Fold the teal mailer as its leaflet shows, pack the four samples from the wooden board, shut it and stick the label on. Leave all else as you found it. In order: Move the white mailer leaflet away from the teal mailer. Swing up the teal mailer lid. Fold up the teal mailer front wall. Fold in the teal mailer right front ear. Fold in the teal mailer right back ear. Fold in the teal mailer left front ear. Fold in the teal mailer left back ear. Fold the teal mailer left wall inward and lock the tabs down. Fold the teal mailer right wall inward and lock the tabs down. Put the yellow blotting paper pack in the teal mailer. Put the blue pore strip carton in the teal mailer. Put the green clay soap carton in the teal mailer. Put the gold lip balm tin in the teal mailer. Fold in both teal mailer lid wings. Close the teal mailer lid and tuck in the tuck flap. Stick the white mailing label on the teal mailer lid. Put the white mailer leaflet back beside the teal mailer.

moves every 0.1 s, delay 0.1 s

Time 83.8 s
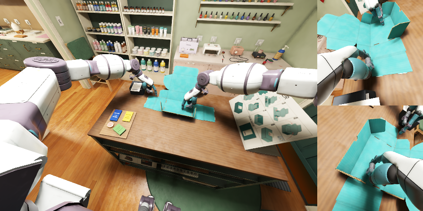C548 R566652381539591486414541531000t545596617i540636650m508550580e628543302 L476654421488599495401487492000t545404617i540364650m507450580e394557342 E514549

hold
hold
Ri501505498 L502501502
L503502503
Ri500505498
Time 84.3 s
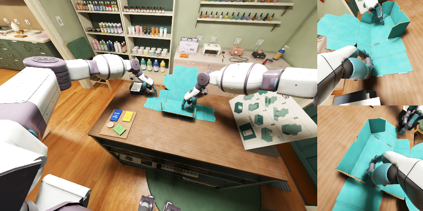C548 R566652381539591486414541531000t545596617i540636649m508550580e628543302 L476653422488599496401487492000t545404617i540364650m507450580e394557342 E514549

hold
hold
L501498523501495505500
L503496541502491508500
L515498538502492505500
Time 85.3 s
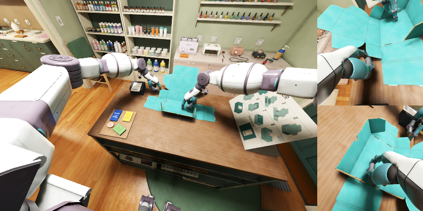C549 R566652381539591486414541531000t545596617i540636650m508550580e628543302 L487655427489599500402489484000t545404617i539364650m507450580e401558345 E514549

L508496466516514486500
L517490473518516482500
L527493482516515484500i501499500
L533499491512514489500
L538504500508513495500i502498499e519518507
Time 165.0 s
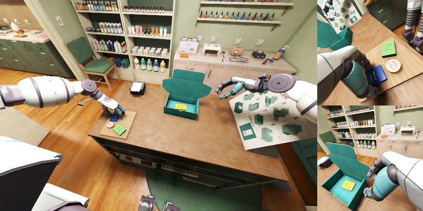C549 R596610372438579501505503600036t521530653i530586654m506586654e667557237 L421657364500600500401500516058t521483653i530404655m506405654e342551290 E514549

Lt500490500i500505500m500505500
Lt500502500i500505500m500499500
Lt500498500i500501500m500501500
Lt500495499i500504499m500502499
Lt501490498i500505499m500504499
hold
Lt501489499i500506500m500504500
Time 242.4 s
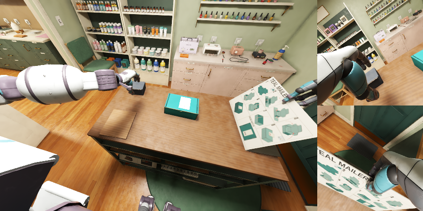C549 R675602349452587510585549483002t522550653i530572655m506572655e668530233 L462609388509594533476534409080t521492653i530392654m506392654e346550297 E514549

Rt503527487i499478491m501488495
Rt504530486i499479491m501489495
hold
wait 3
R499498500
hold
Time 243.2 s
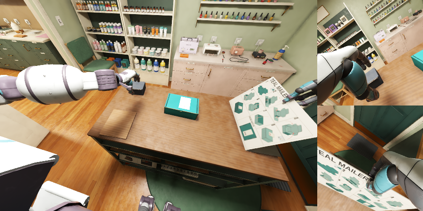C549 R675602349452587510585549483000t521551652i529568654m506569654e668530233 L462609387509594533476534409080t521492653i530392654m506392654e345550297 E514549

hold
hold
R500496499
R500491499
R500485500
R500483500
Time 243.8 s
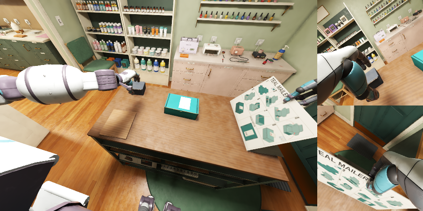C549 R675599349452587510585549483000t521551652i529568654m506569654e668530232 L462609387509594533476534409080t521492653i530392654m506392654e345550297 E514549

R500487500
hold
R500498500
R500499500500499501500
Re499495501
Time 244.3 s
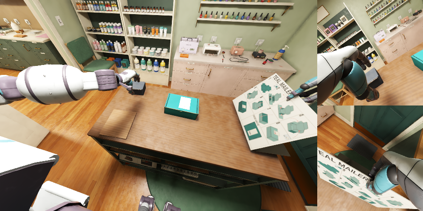C549 R675595349452587510585549483000t521551652i529568654m506569654e668529233 L462609387509594533476534409080t521492653i530392654m506392654e346550297 E514549

hold
hold
hold
hold
R499494494500498501500
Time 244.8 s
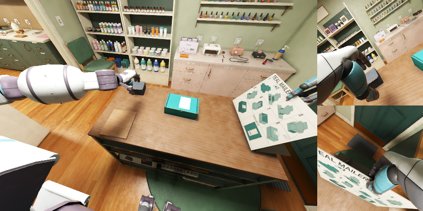C549 R675596350451587509585550484000t521551652i529568654m506569654e668528233 L462610388509594533476534409080t521492653i530392654m506392654e346550297 E514549

R496490487500494501500
R493486479500489502500
R489486472500484502500
R483491466500478503500
R478496464500473504500
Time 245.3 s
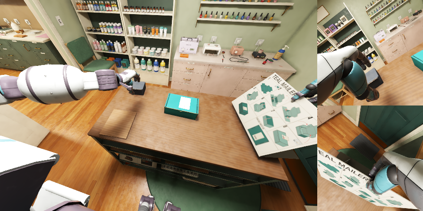C549 R672591340449586500586551499000t521551652i529568654m506569654e670530222 L462610388509594533476534409080t521492653i530392654m506392654e346550297 E514549

R473499466499468504500
R469500469499466504500
R464499474498465505500
R460499478498465505500
R456499483498465503500e500498498
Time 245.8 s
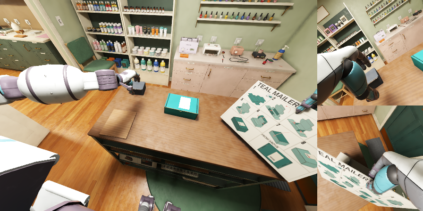C549 R657590323452583471571556543000t521551652i529568654m506568654e671533211 L462610388509594533476534409080t521492653i530392654m506392654e346550297 E514549

R453500487499466502500e500496502
R450499491499469501500e500496507
R448499494499472501500e499494514
R445499498499475501500
R443499501500479501500
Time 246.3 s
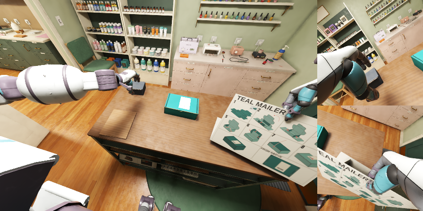C549 R634590316474582449538557573000t521551652i529568654m506568654e670531215 L462610388509594533476534409080t521492653i530392654m506392654e346550297 E514549

R441501504499484501500
R441500507499488501500
R439499511499493501500e494487540
R438499513e492485543
R437499515500500501500e489485547
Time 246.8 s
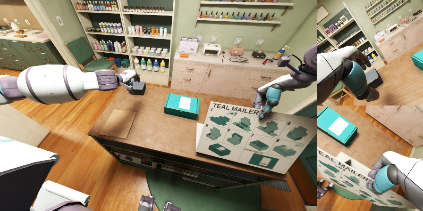C549 R605590319487582444520558579000t521551652i529568654m506568654e668526233 L462610388509594533476534409080t521492653i530392654m506392654e346550297 E514549

R436499516e485487552
R434499519e481486556
R434501521e476486560
R435504522e473490560
R437506522e470492559
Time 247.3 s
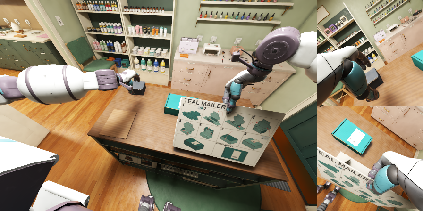C549 R572590328486582444520558579000t521551652i529568654m506568654e657519261 L462610388509594533476534409080t521492653i530392654m506392654e346550297 E514549

R445507520e471494551
R455506517e473496542
R468504513
R478502509
R489502504
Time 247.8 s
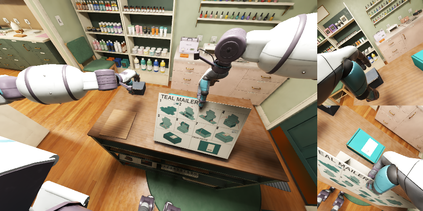C549 R549593336486582444520558579000t521551652i529568654m506569654e646517280 L462609388509594533476534409080t521492653i530392654m506392654e346550297 E514549

hold
hold
hold
R500499500
hold
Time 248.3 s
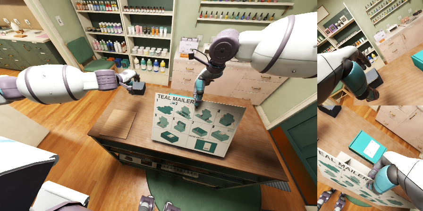C549 R547594337486582444520558579000t521551652i529568654m506568654e645517281 L462609388509594533476534409080t521492653i530392654m506392654e345550297 E514549

R500499501
hold
R500500501499500500500
hold
R500499500
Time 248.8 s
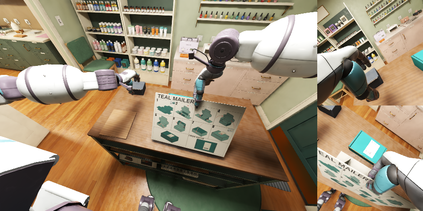C549 R547594337486582444520558579000t521551652i529568654m506568654e645517281 L462609388509594533476534409080t521492653i530392654m506392654e346550297 E514549

hold
R501501502
R502505507500499500500
R503509511500498500500
R503512512
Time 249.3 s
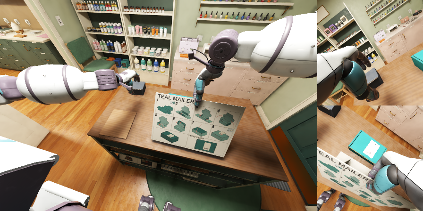C549 R547595339486582444519558579000t521551652i529568654m506568654e644519282 L462609388509594533476534409080t521492653i530392654m506392654e346550297 E514549

R503512510500498500500
R502511507
R502510506
R502509508
R502506508e497500504
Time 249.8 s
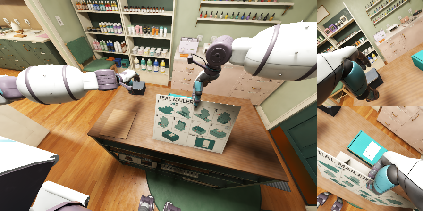C549 R549601343488582444518558580000t521551652i529568654m506569654e643522284 L462609388509594533476534409080t521492653i530392654m506392654e346550297 E514549

R501502505
hold
hold
R500499500
hold
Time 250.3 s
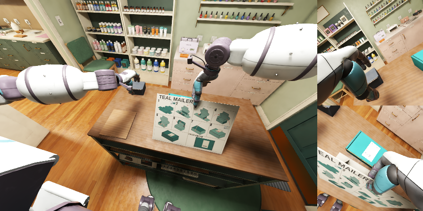C549 R549602344487582444518558580000t521550652i529567654m506568654e643521285 L462609387509594533476534409080t521492653i530392654m506392654e346550297 E514549

hold
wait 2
R500500500t502520492i500487495m500494497
Rt500505498i500497499m500498499
Rt500499500i500501500m500501500
hold
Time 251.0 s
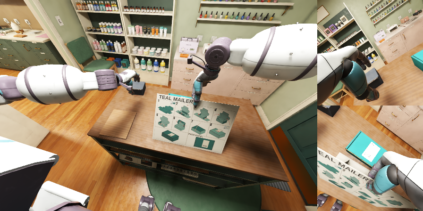C549 R549602345487582444518558580001t521548653i529569654m506570654e643521285 L462609387509594533476534409080t521492653i530392654m506392654e346550297 E514549

Rt501500500i500501500m500501500
Rt500500499m500501500
Rt500497500i500504500m500504500
Rt500491500i500508500m500508500
Rt500491501i500508500m500507500
Ri501504500m500503500
hold
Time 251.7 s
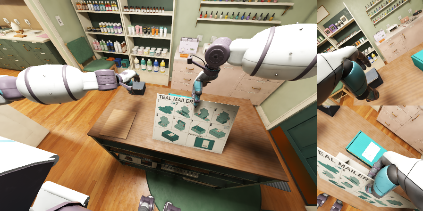C549 R549602344487582444518558580018t521539653i529578654m506578654e643521285 L462609387509594533476534409080t521492653i530392654m506392654e346550297 E514549

hold
R500498501t500497500i500502500m500503500
R502493504
R503487508
R503483510t500496500i500504500m500504500
R502482510t500498500i500503500m500502500
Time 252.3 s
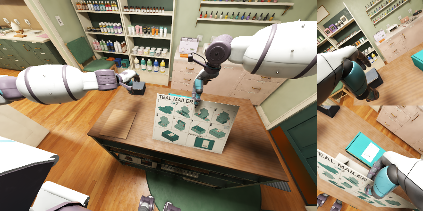C549 R550599347487582444518558580023t521536653i530579654m506580654e642520285 L462609387509594533476534409080t521492653i530392654m506392654e345550297 E514549

R503479511t500495500i500506500m500505500
R504476513t500498500i500502500m500502500
R506475513t500495500i500504500m500505500e496487500
R511477510t500498500i500501500m500502500
R519480504t500495500i500505500m500505500
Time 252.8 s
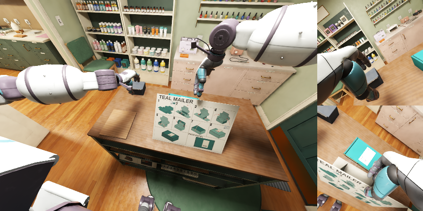C549 R552588353487582444518558580034t521531653i530585654m506586654e641515285 L462610388509594533476534409080t521492653i530392654m506392654e346550297 E514549

R527486498t500498500i500502500m500501500
R533490494t501495500i500505500m500504500
R534492491t501498500i500502500m500502500e517499476
R534494490t500495500i500505500m500505500e517499476
R533494490t500498500i500501500m500502500e516500476
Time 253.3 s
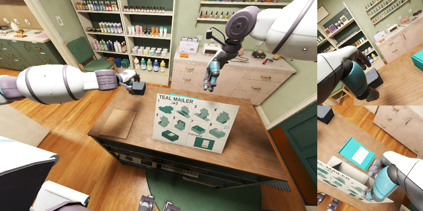C549 R566581351487582444518558580044t522526653i530590654m506590654e649515274 L462610388509594533476534409080t521492653i530392654m506392654e345550297 E514549

R533494491t500495500i500504500m500504500e515502477
R533492491t500498500i500502500m500501500e514501476
R533494491t500495500i500505500m500505500e513503477
R534495490t500498500i500502500m500502500e512504477
R534494491t500495500i500504500m500505500e512503476
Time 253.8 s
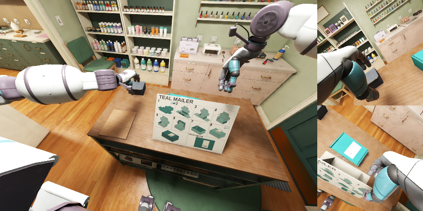C549 R583578346487582444518558580054t521521653i530596654m506596654e656516262 L461609387509594533476534409080t521492653i530392654m506392654e345550297 E514549

R530495492t500493500i500506500m500506500e510502479
R517497495t500493500i500507500m500507500
Rm500504500
hold
R499501501
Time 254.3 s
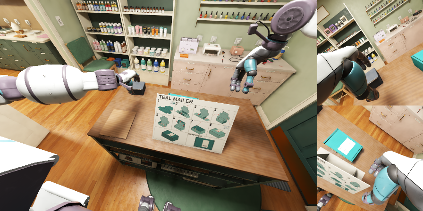C549 R592576344487582444518558580069t521513653i530603654m506603654e659516257 L462609388509594533476534409080t521492653i530392654m506392654e345550297 E514549

hold
hold
hold
hold
R500500500
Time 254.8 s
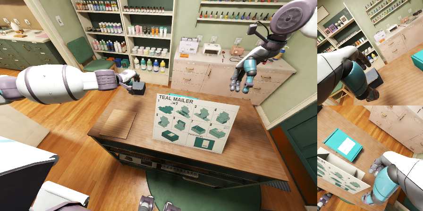C549 R593576344487582444518558580069t521513653i530603654m506603654e659516257 L462609388509594533476534409080t521492653i530392654m506392654e345550297 E514549

hold
hold
hold
hold
hold
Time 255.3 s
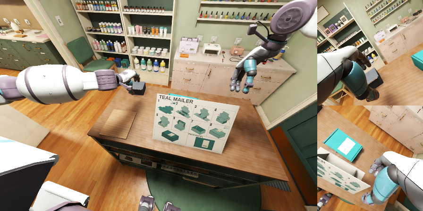C549 R593576344487582444518558580069t521513653i530603654m506603654e659516256 L462609387509594533476534409080t521492653i530392654m506392654e346550297 E514549

hold
hold
hold
hold
hold
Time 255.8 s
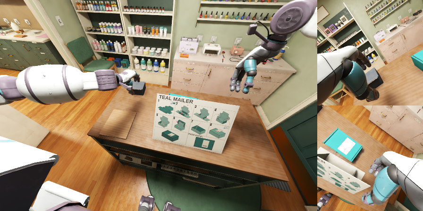C549 R593576344487582444518558580069t521513653i530603654m506603654e659516256 L462609387509594533476534409080t521492653i530392654m506392654e346550297 E514549

done
